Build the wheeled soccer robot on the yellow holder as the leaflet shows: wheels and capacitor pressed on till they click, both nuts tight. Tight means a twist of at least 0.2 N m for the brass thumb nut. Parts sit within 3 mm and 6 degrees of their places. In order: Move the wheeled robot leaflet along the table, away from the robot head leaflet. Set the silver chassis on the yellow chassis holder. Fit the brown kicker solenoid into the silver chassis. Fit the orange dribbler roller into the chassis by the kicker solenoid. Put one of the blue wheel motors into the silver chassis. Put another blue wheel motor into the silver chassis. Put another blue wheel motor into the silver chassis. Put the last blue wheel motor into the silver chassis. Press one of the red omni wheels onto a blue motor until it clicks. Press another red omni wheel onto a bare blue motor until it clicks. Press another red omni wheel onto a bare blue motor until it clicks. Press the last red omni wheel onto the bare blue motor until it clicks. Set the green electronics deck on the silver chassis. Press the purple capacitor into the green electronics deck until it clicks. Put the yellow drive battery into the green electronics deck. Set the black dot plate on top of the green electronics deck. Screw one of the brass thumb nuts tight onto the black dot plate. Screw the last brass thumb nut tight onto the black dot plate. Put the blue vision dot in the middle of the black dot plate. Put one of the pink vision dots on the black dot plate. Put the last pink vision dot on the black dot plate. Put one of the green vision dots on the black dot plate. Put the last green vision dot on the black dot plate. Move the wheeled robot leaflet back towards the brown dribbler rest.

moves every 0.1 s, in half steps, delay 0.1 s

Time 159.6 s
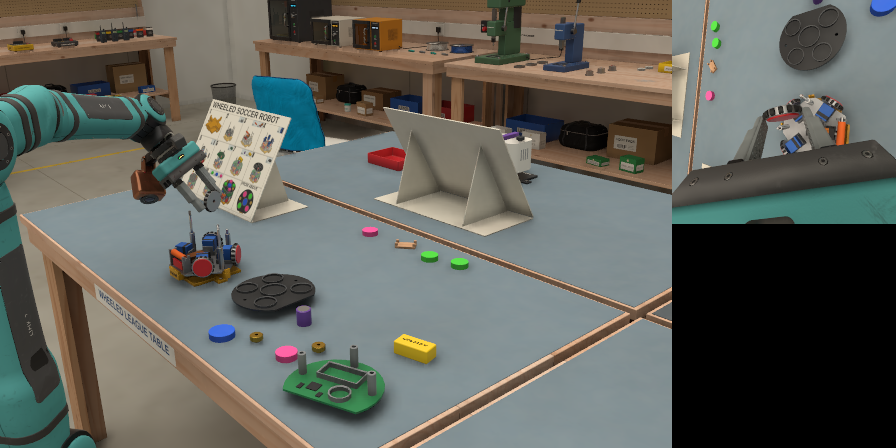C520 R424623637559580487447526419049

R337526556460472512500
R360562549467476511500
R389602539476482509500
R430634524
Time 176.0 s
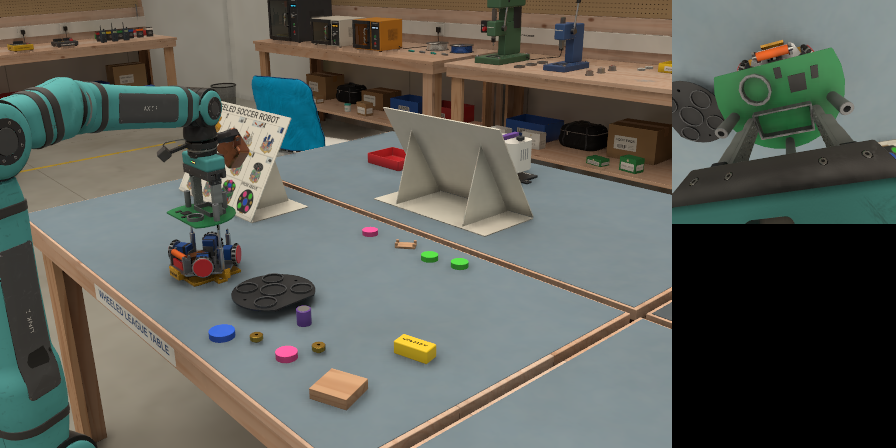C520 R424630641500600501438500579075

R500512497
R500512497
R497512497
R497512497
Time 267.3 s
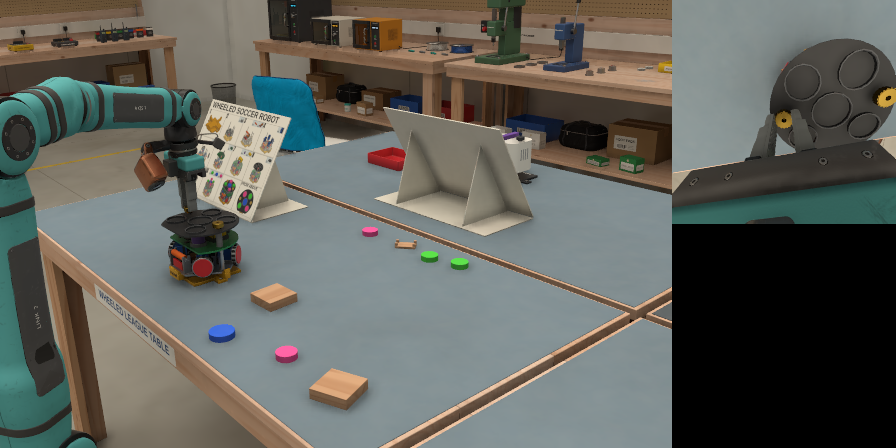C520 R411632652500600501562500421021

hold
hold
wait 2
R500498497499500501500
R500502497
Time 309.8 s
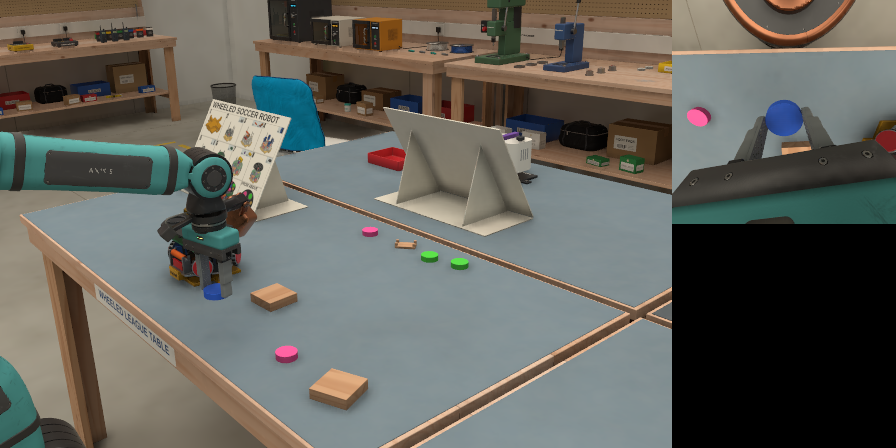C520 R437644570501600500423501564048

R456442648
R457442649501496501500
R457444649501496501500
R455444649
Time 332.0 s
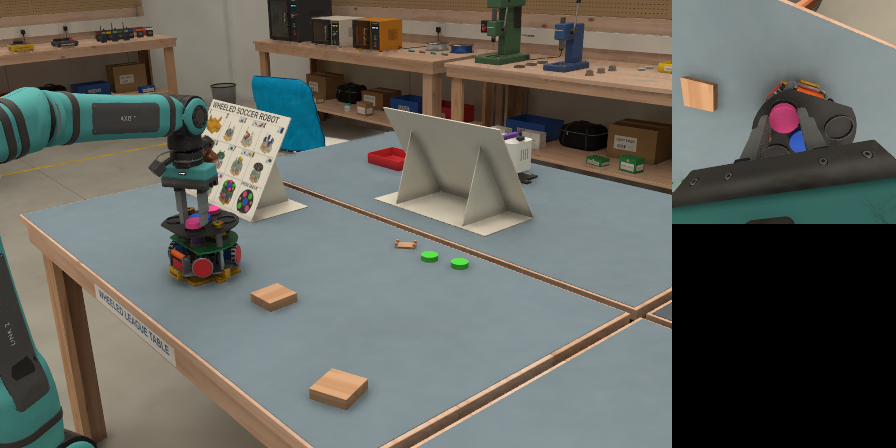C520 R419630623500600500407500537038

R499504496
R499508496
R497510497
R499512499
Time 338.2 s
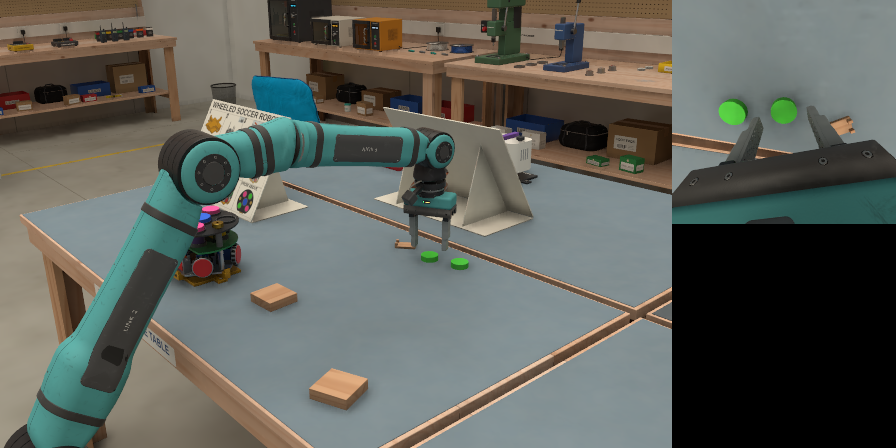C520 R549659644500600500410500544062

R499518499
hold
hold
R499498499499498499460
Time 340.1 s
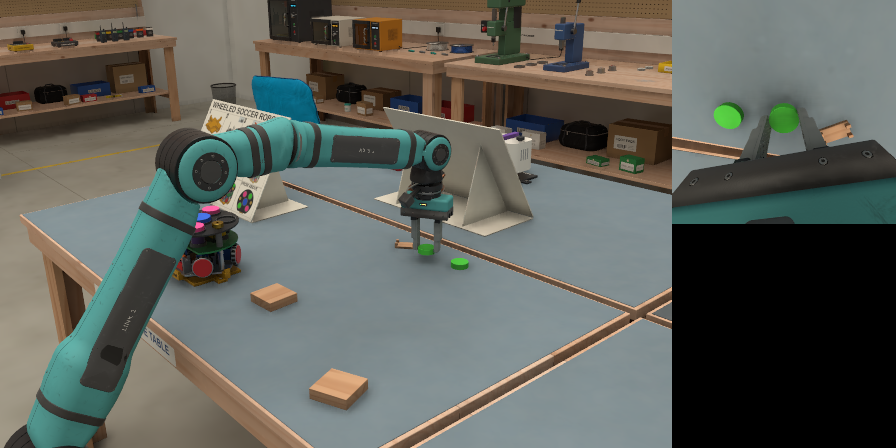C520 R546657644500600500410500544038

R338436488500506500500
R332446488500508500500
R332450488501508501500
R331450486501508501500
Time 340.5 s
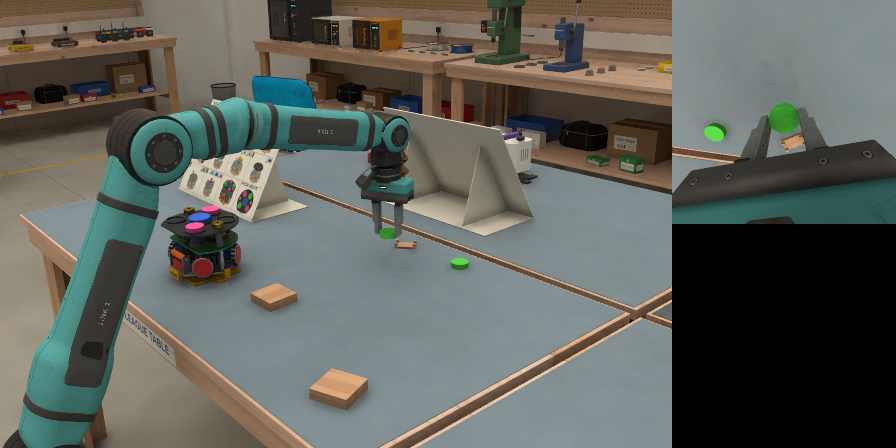C520 R522647643501600500412501547038

R329450488501508501500
R329448488500508503500
R329448488499508501500
R331450486500508503500
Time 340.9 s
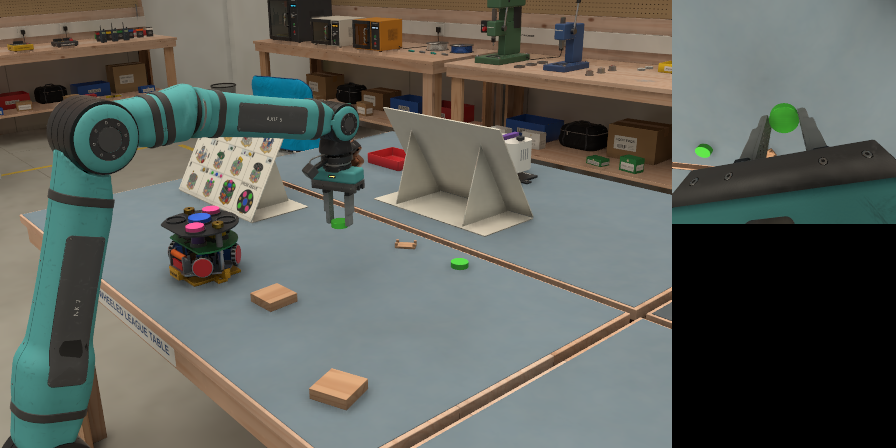C520 R494639641501600500414501551038

R331450486501508501500
R331450486501510501500
R329450488
R332454488499508501500
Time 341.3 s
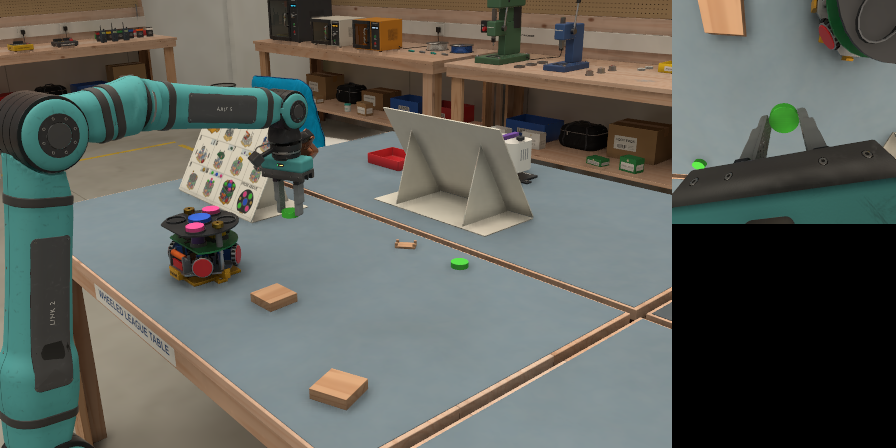C520 R467631640501600500417500555038

R338462488500506503500
R369486490501506501500
R403508491501504501500
R445526493
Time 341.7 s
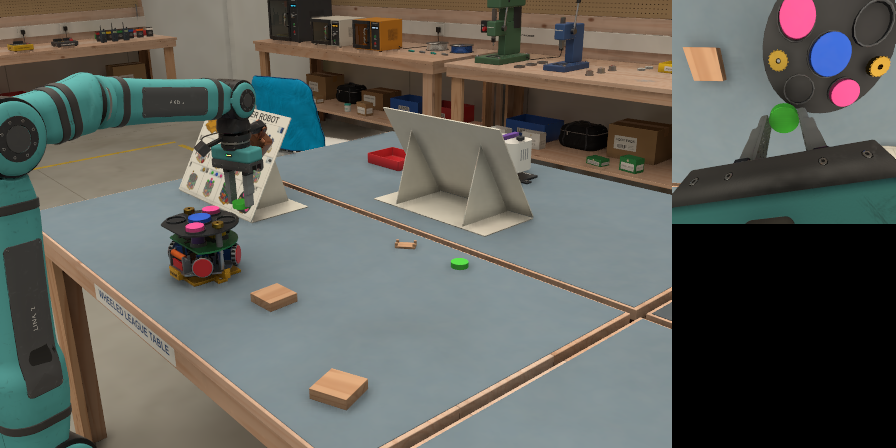C520 R441625639501600500419501558038

R473528497
R492518500
hold
hold
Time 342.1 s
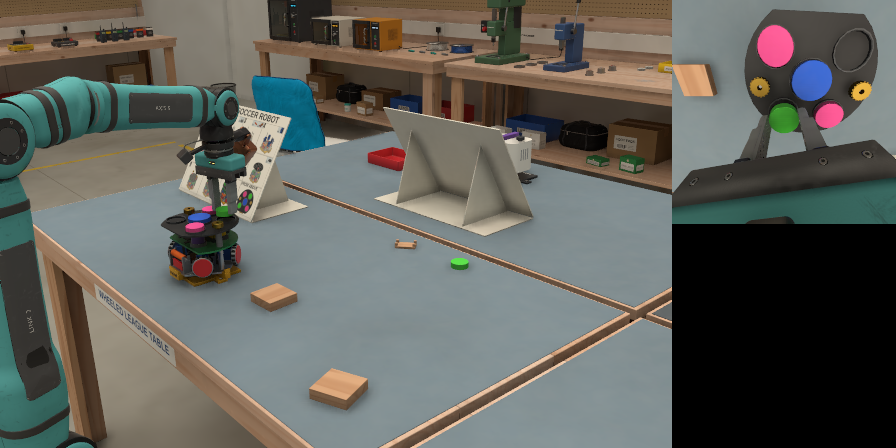C520 R434630638500600500419500559038

hold
R500498497
hold
R502498496
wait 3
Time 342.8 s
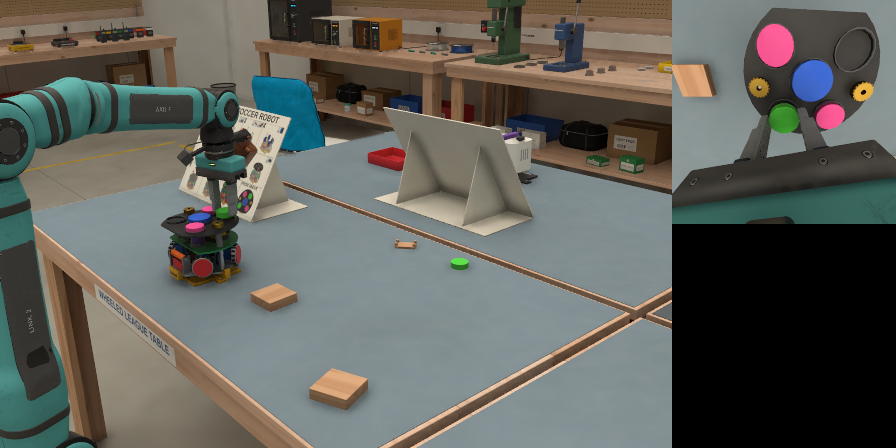C520 R434630638500600500419500559038

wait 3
R499500496
R499502496500502500500
R499504496
R499508496
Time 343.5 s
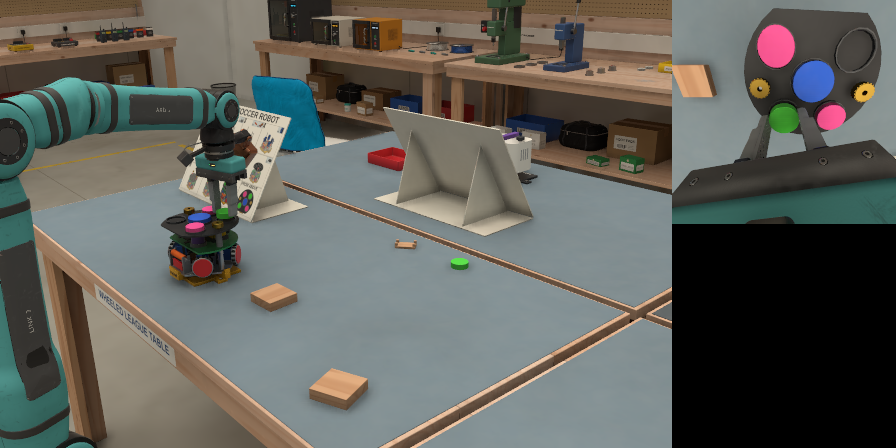C520 R434631638500600500420500560038

R500510497
R500512497
R500512497
hold
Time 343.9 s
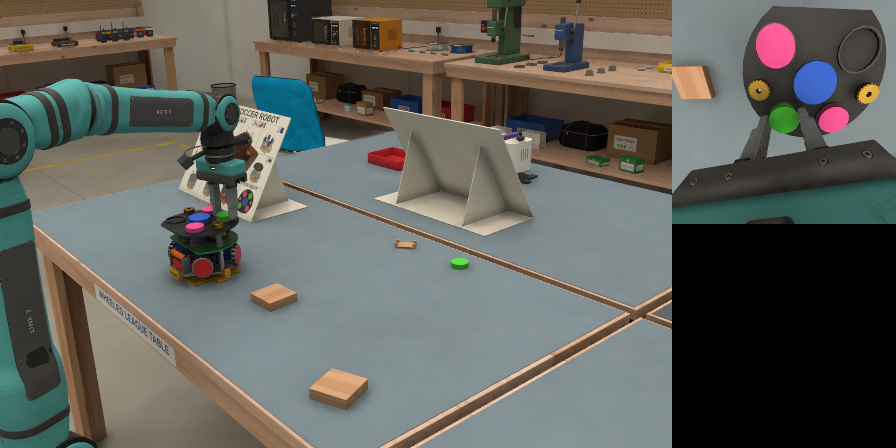C520 R434632638500600500420500560038

hold
hold
R497502497500500500510
R497502497500500500508
hold
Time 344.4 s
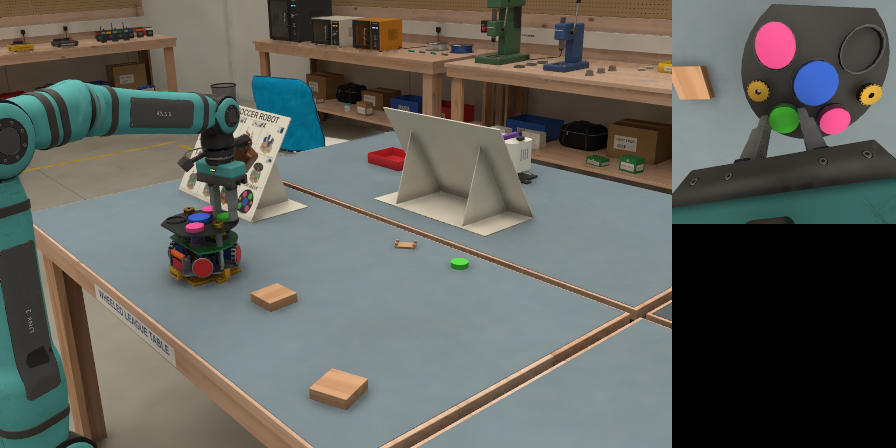C520 R434633638500600500420500560046

R500498497
R500488497
R500464497
R516442497
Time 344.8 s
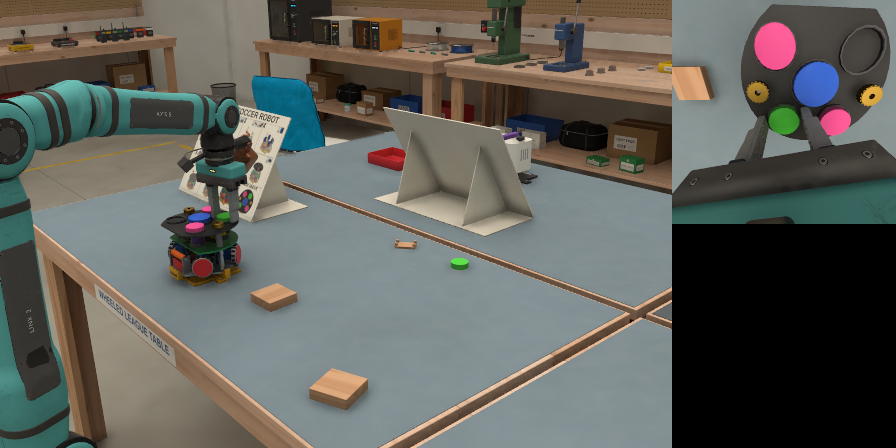C520 R434633638500600500420500560046

R554430497
R596444496500502500500
R635474496
R653504493
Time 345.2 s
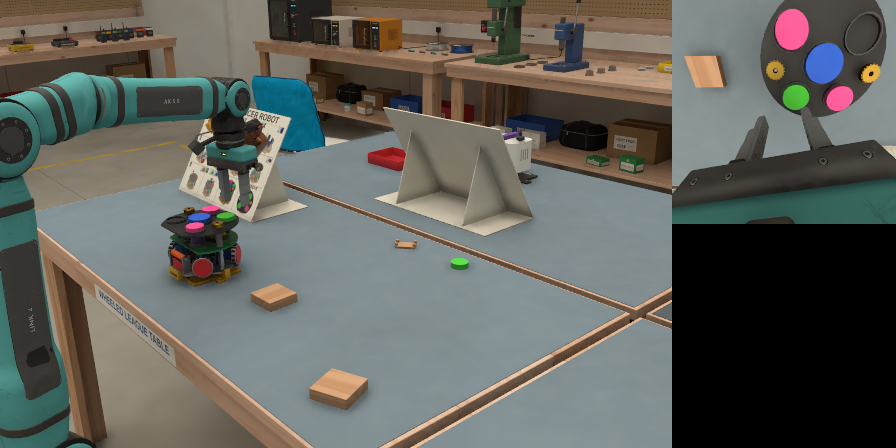C520 R443624637500600500420500560046

R662522494500502500500
R663530492
R665530491500504500500
R665530491499504499516
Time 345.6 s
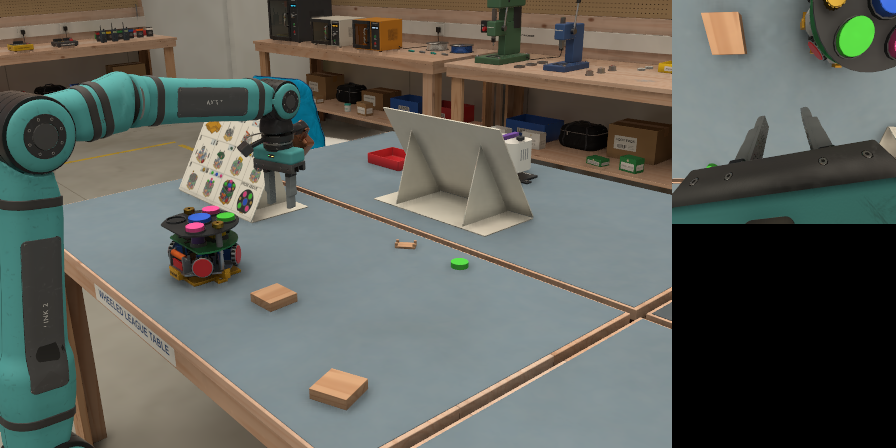C520 R469627636499600500421499561046

R665532491
R663532492
R665532494500502497500
R665532494
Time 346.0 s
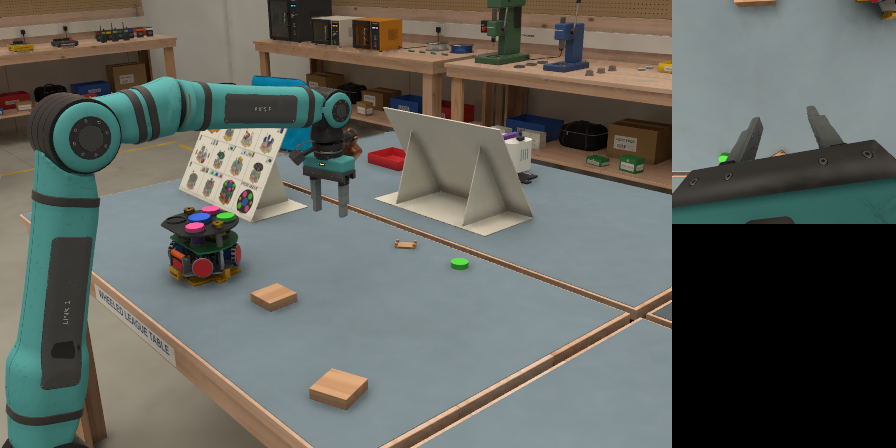C520 R496632635499600500422499562062

R665532494
R663532492500502500500
R663532492500504500500
R665532494
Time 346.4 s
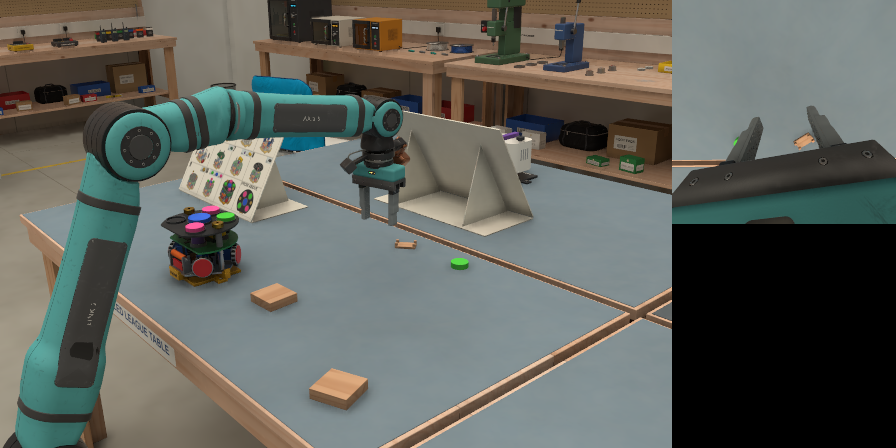C520 R523638634499600500423499563062

R665532494
R659534493499502499500
R648540493
R625546495
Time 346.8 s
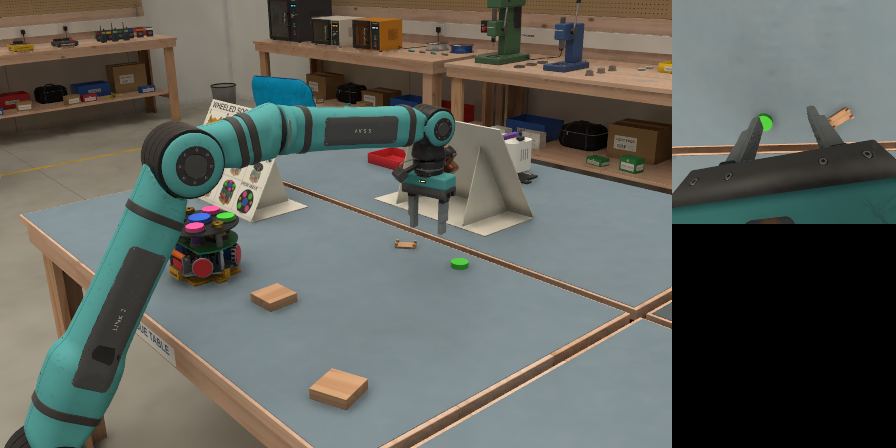C520 R549643632499600500424499565062

R588550496500502497500
R550544498
R521528500
hold
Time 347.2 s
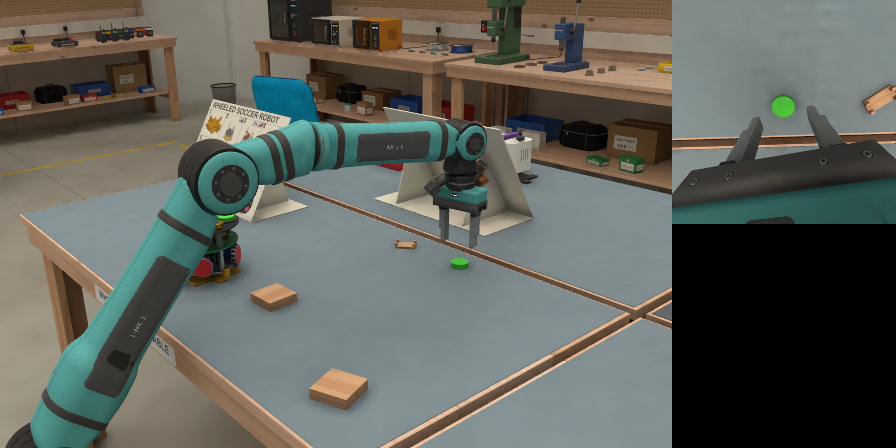C520 R564651632499600500424499566062

hold
hold
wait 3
R496496501
hold
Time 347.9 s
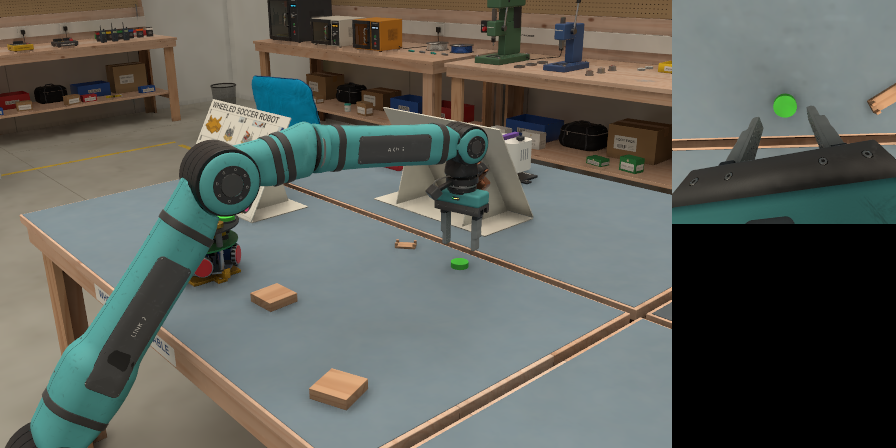C520 R564652632500600500424500566062

hold
hold
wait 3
R497514500
R497530500
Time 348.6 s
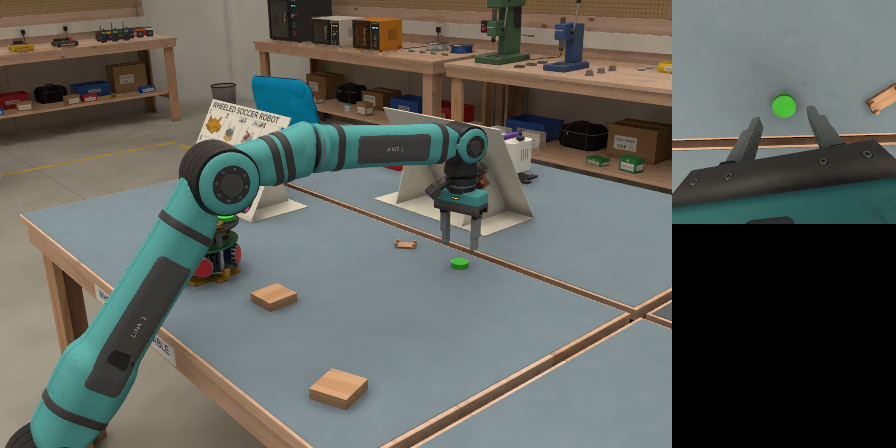C520 R564652632500600500424500566062

R499546501
R499550501
R500546500
R499534499
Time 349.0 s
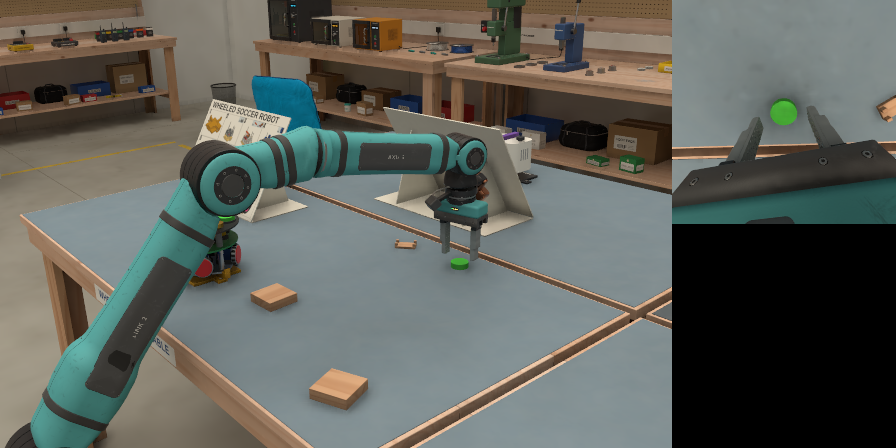C520 R564660632500600500424500566062

R499518499
hold
R497500500
R497498500500500500460
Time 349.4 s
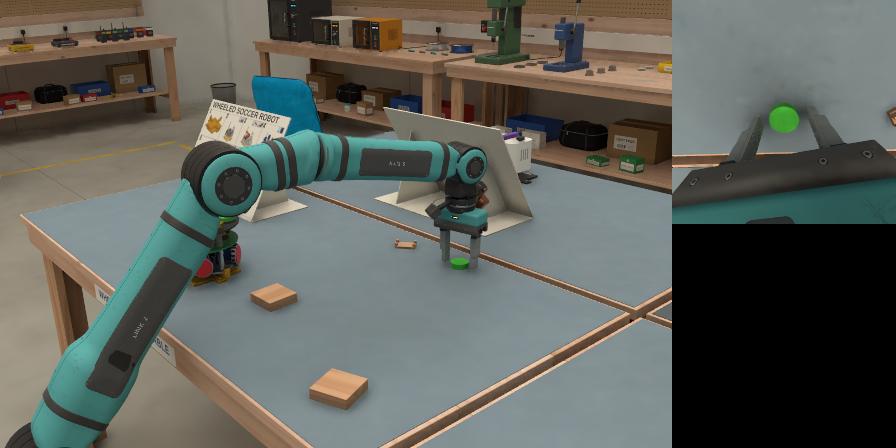C520 R564663632500600500424500566062

R497498500500500500460
R497498500500500500460
R499496499500500500461
hold
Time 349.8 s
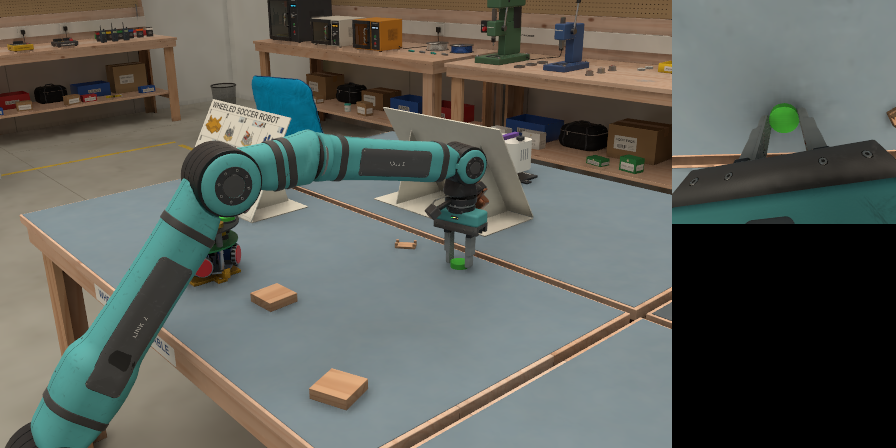C520 R564663632500600500424500566038

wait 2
R497472500
R490446501
R453418502
R413410503500502500500
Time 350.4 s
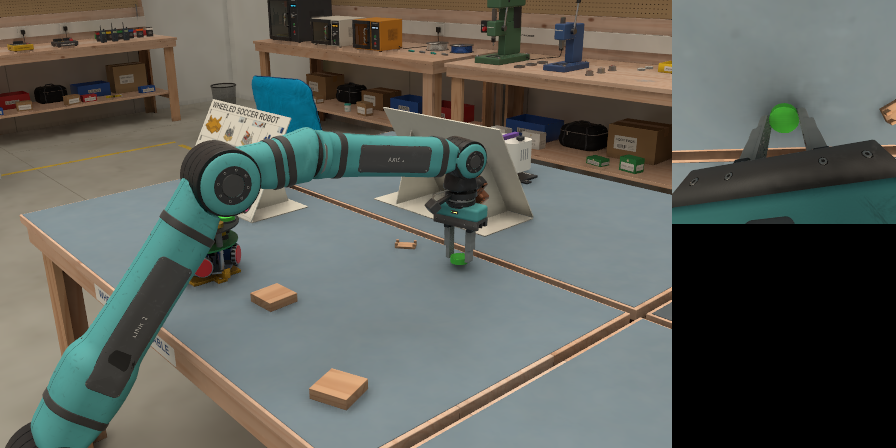C520 R564659632500600500424500566038

R372420505500504500500
R348438506500506500500
R337454505500506500500
R334460505
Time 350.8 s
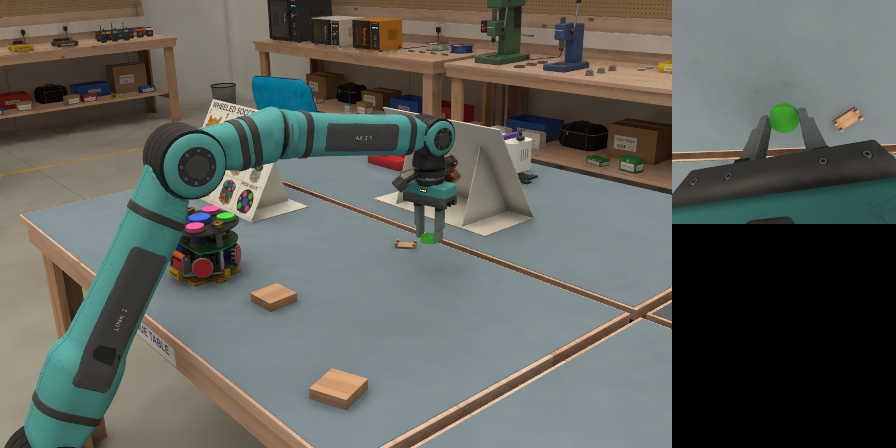C520 R544647633500600500426500567038

R333462503500506500500
R333462506
R331462505501506501500
R331462505501506501500
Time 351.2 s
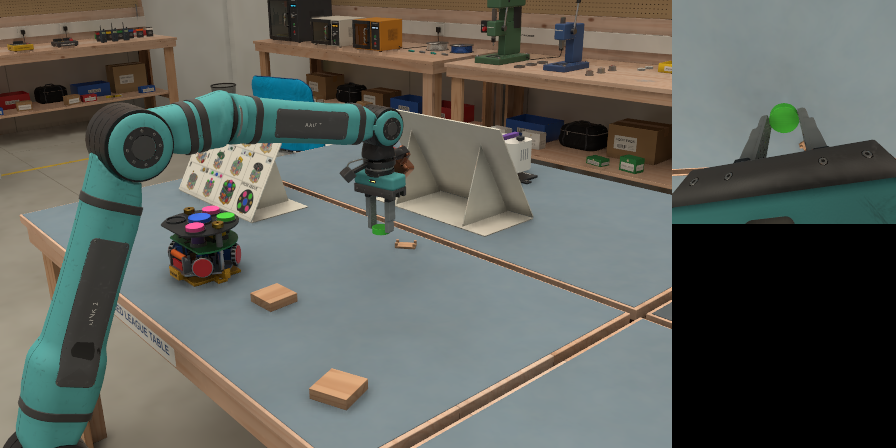C520 R517641635501600500428501569038

R333462503501506501500
R334462505501506501500
R334462505500506500500
R334462505500506500500
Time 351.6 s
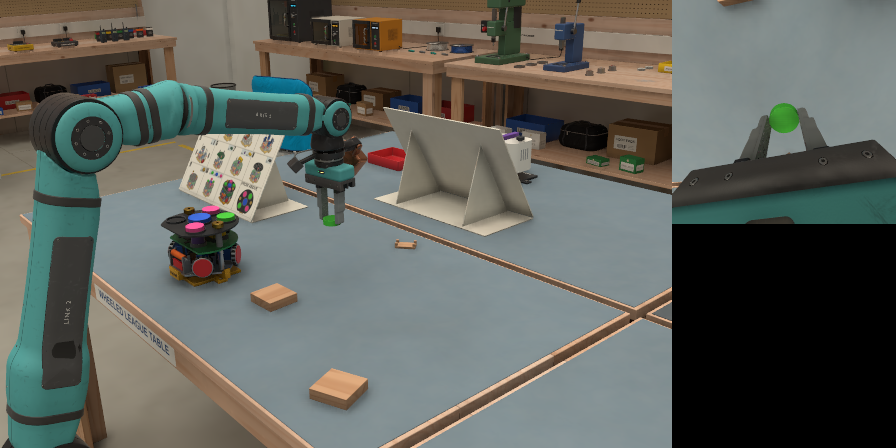C520 R490635636501600500430500572038

R334462505500506500500
R334462505501506501500
R334462505500506503500
R333462503500506503500
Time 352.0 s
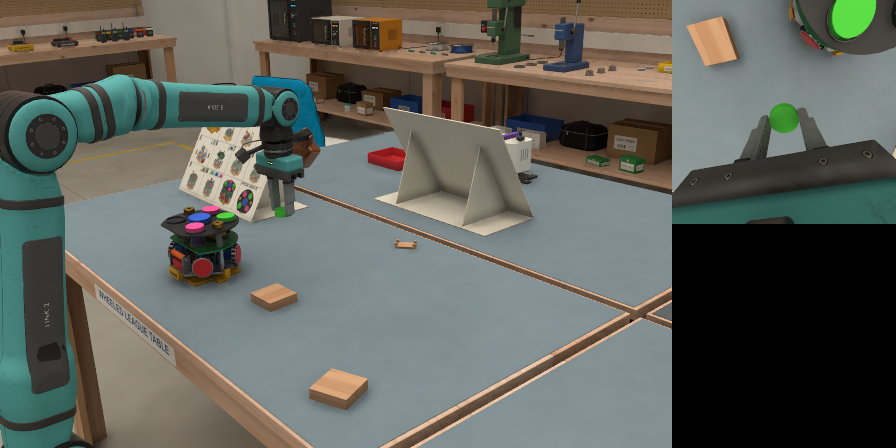C520 R463630638501600500433501574038

R333462503500506503500
R333462503501506501500
R333462503
R334466505501504501500
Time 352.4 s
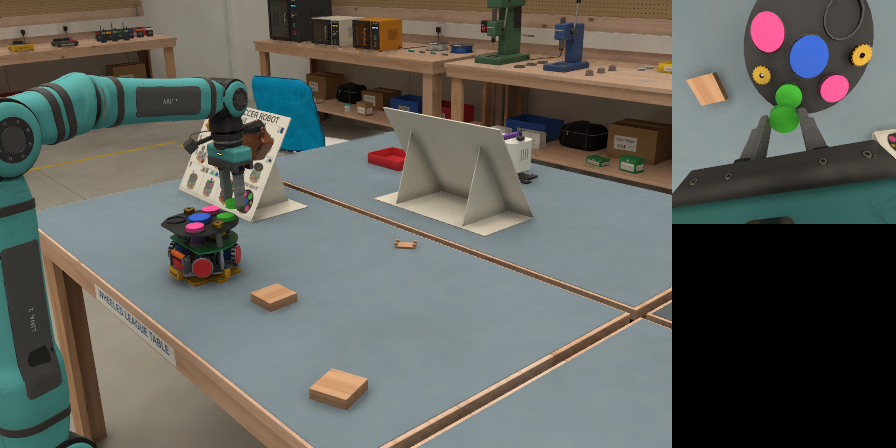C520 R436624639501600500435501576038

R340480505501504501500
R353500504
R392526503500504503500
R436542501
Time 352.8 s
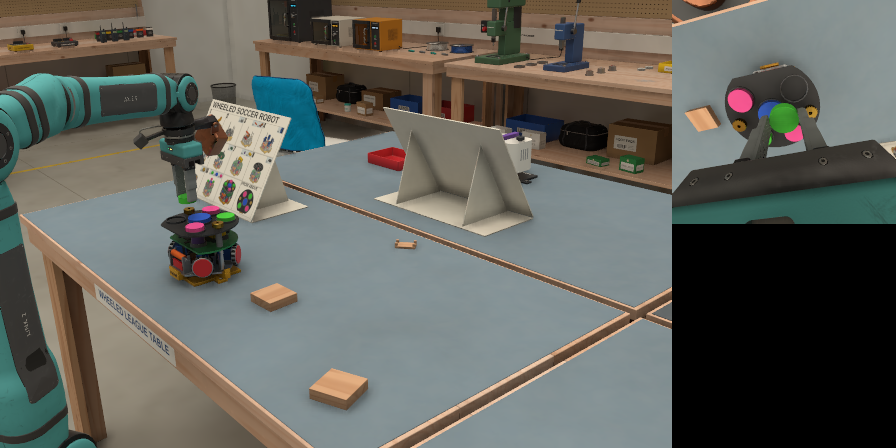C520 R410622640501600500437501577038

R473546500
R490538501
R496520498
hold
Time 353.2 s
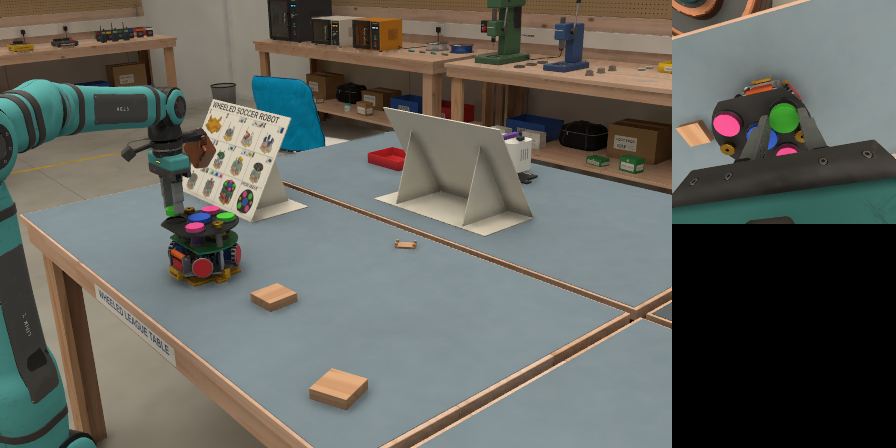C520 R405629641500600500438500578038

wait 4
R500498497
hold
hold
R500498497
hold
hold
R500500497
R500502497
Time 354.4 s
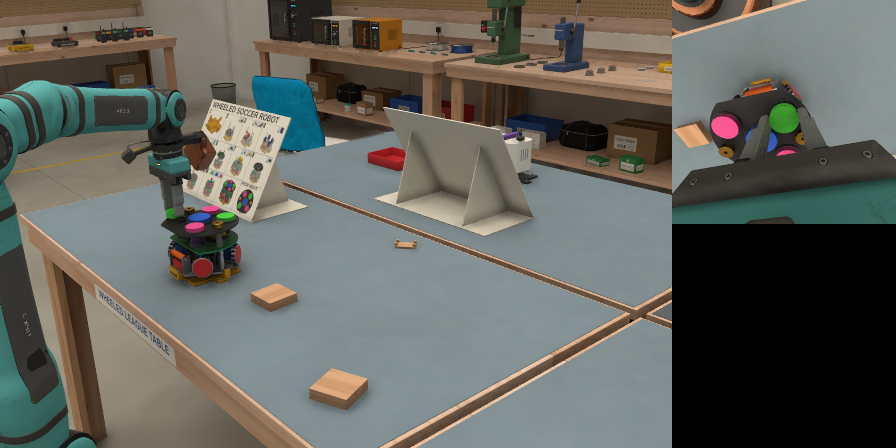C520 R405630640500600500438500578038

R500506497501498499500
R499508496
R499510496
R499512499500500500500
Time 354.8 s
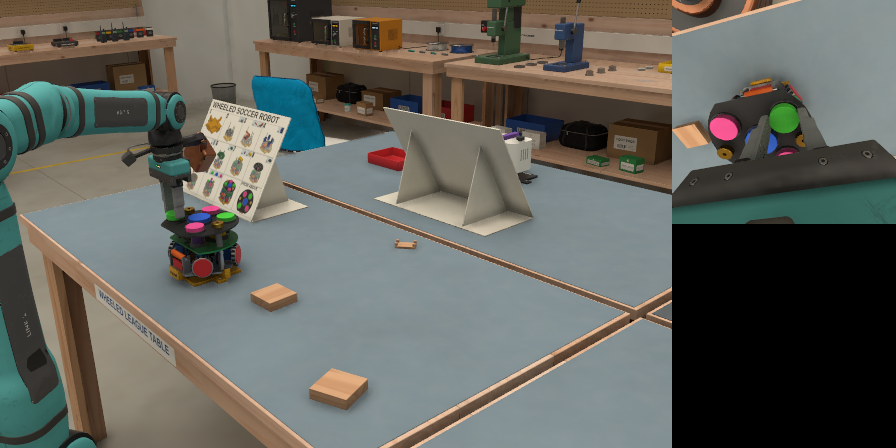C520 R405631640500600500437500578038

R500512500
R499510501
R499498499
hold
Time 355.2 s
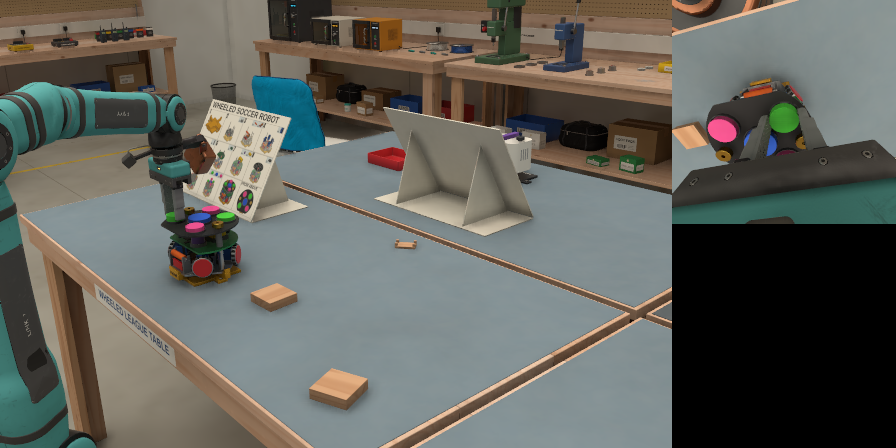C520 R405632641500600500437500578039

hold
hold
R500496497
hold
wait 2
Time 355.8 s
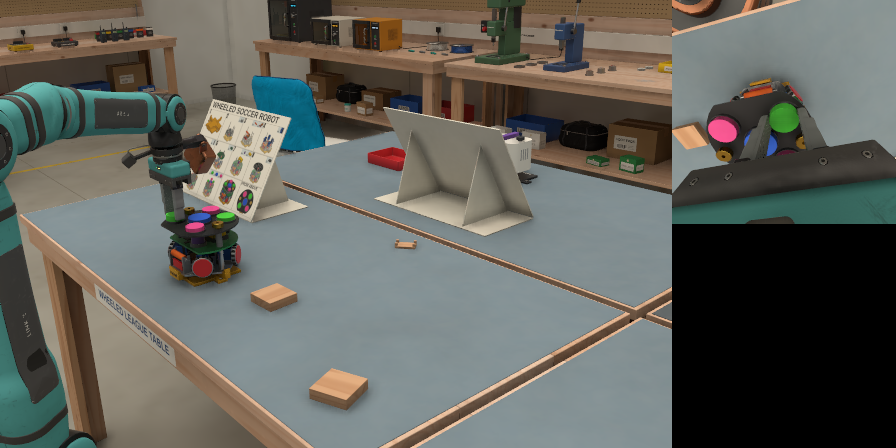C520 R405632640500600500437500578038

hold
hold
R500496497
R499494496500502500500
R500494497
R500494500
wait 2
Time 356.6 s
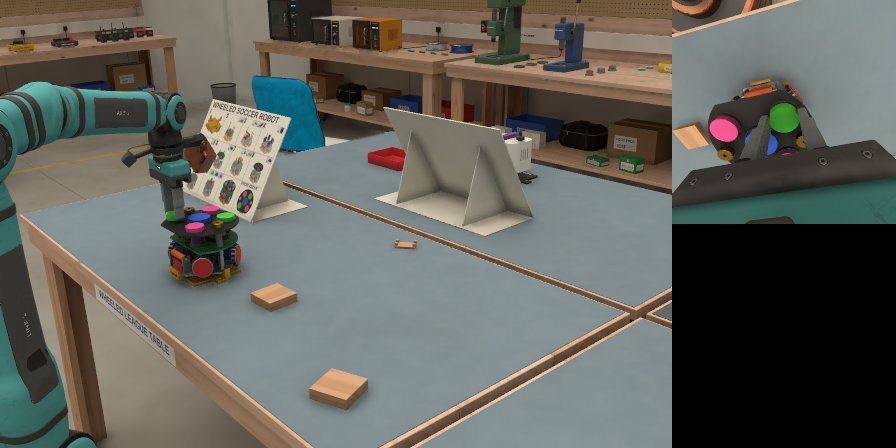C520 R405631640500600500438500578038

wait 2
R500500497
R500504497
R500510497
R499510499
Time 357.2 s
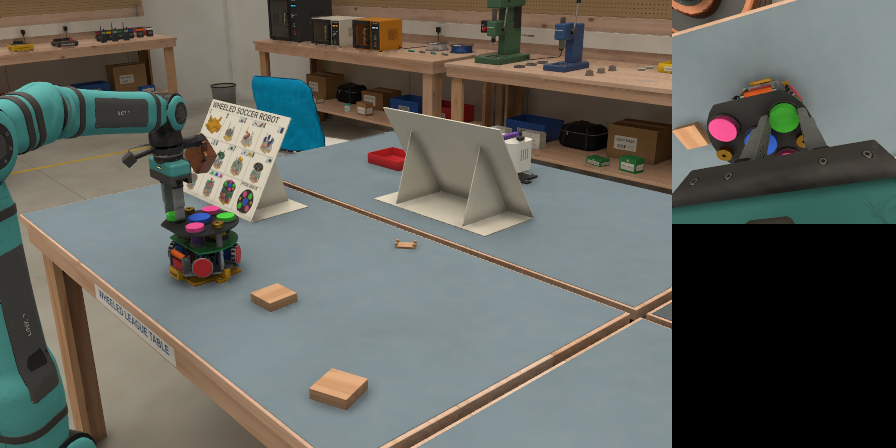C520 R405632640500600500438500578038

hold
hold
R500498497
hold
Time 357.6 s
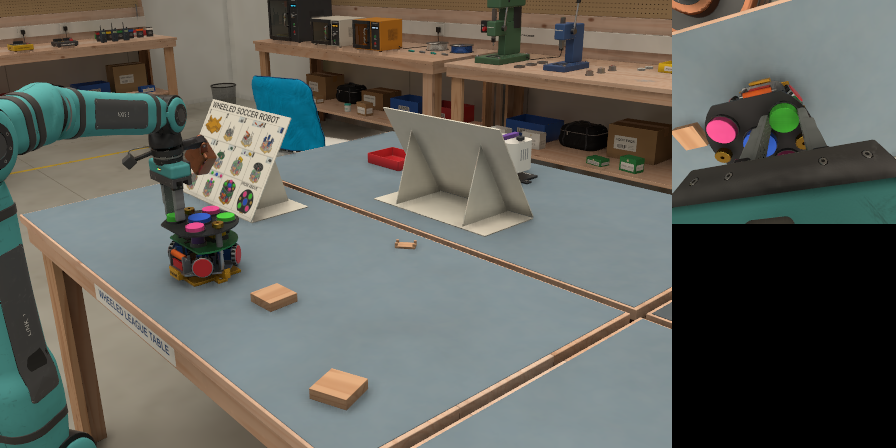C520 R405633641500600500438500578038

hold
hold
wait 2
R500498497500500500510
R500498497500500500507
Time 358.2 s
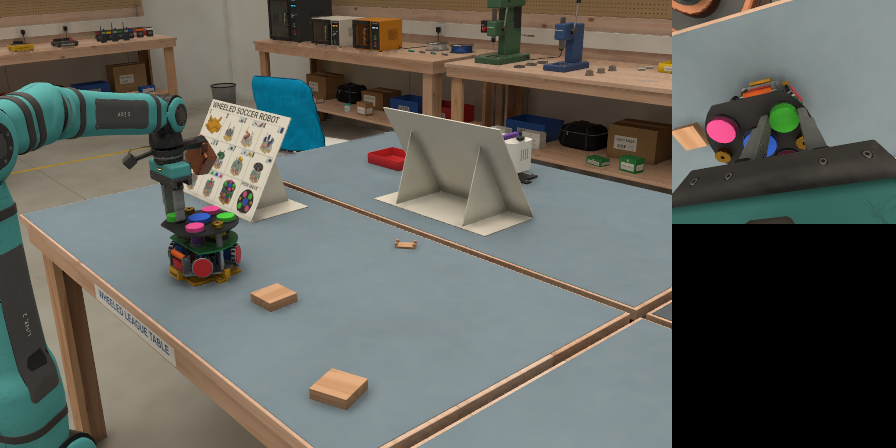C520 R405633641500600500438500578038

hold
hold
R499492499
R499470499503496503500
R504446507508492506500
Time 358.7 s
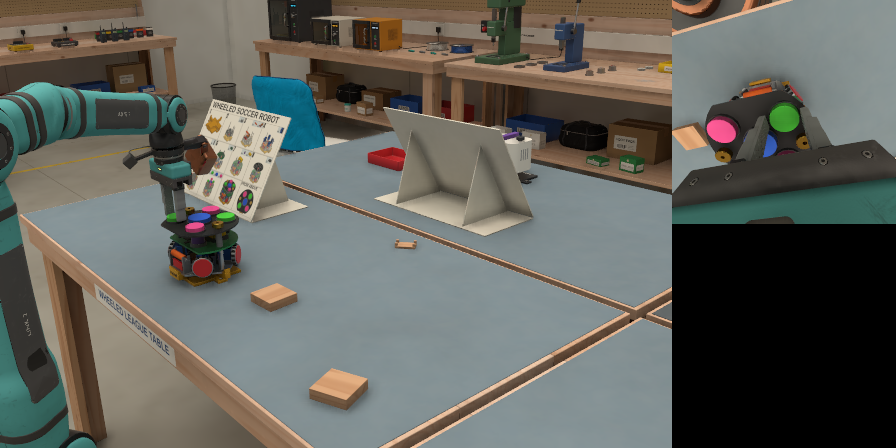C520 R405632641500600500438500578045

R525432542522478518500
R553438582536464527500
R578462618548454535500
R590486637556450535500
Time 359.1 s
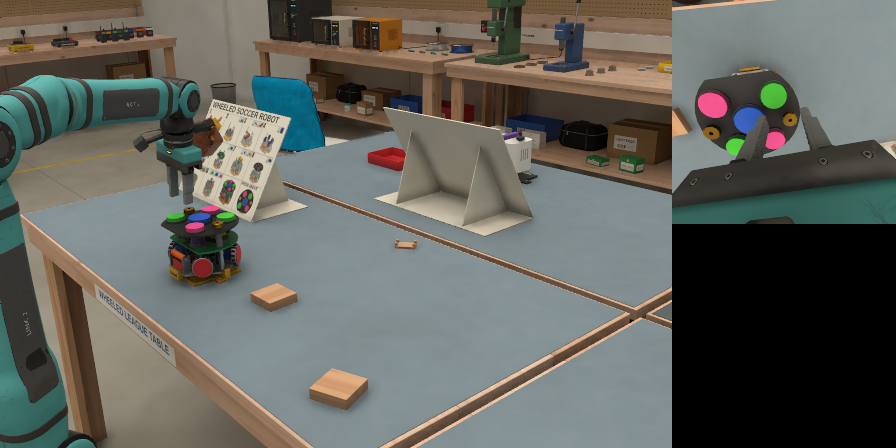C520 R410623648489599512429484568045

R596502645562450533500
R598506646566452531500
R601508646569456529500
R602506645572458526505
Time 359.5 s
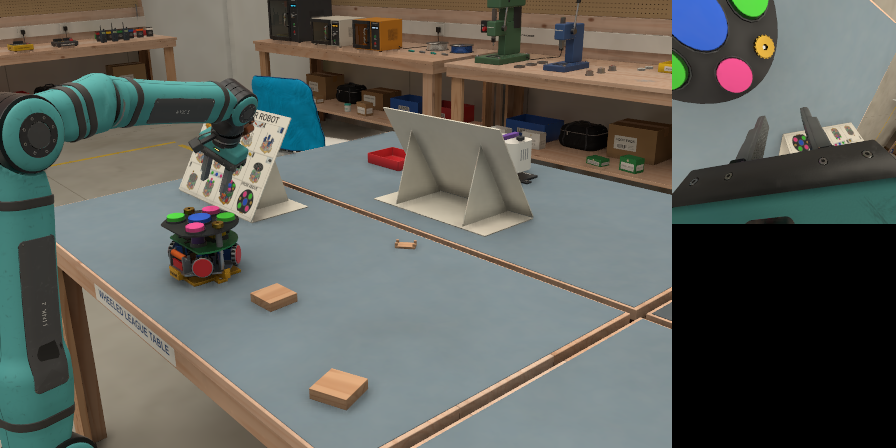C520 R425623672465586537420452535045

R602506645577462522500
R604504644580464519500
R604504644583470517500
R602504642583474517500
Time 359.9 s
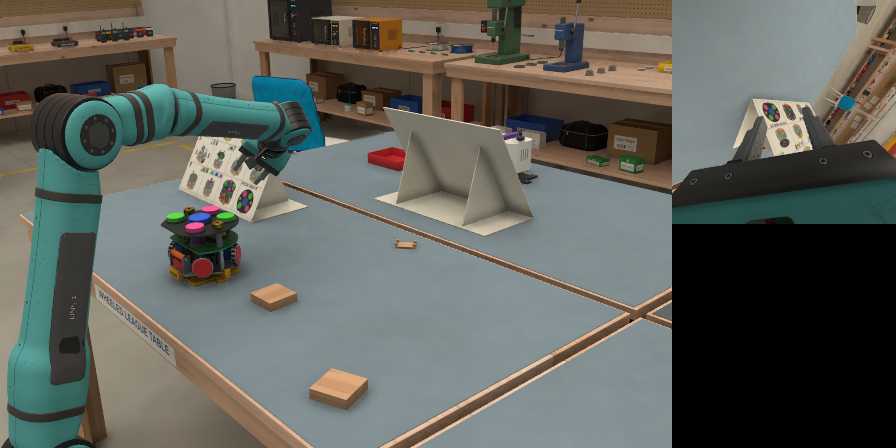C520 R442624695445561557423437493050

R594504639582478512500
R577504633577482511500
R547504611565490509500
R517502584548494508500
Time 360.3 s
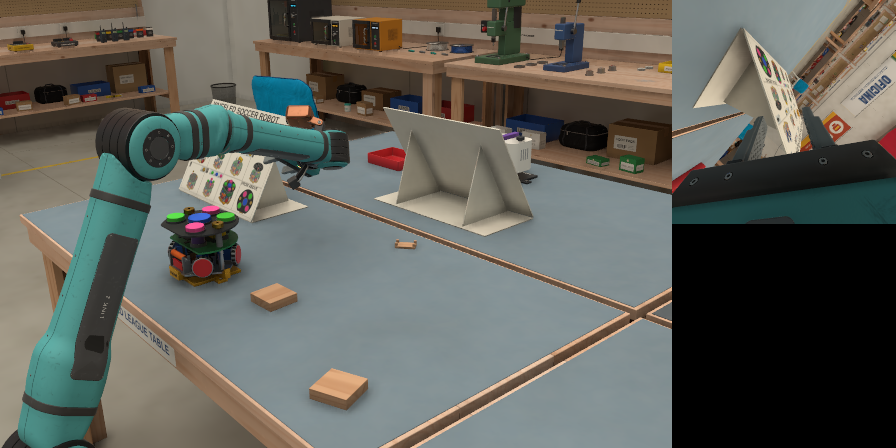C520 R457625718434529569430444457050

R499500550529498506500
hold
R498496504507500502500
R499496499
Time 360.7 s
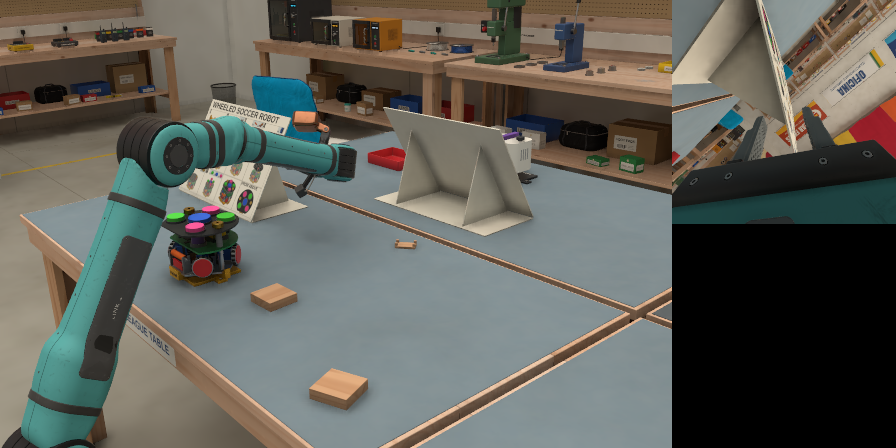C520 R458626726432516572432450447050

hold
hold
hold
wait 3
R488500511
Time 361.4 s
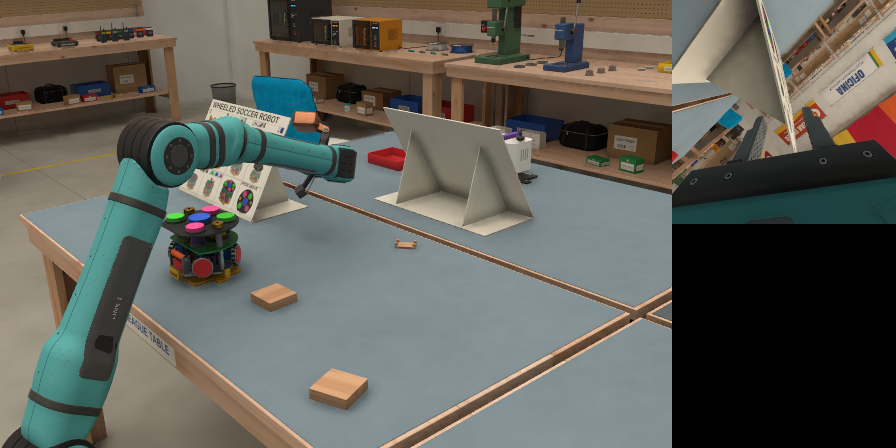C520 R458625726432515572432450446050

R476502524
R463506536
R458506540
R454506542
